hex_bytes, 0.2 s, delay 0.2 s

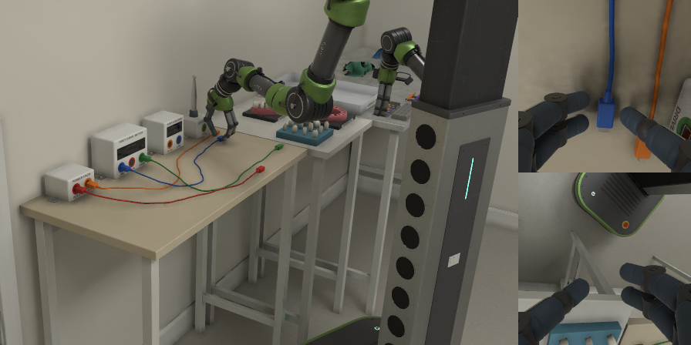R 429 645 2114, -14 94 -30, -10 -31 -94, 27, tips 0 -22 146, 12 22 147, -12 21 147. L -86 742 2087, 4 100 6, -88 0 48, 26, tips 0 22 145, 12 -21 146, -12 -21 146. Base. Camera 769, 2 39 92, 100 -5 0

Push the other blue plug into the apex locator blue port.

800800800800800800CA2800800800800800800800800800800800800800800800CB2800800800800800800800800800800800800
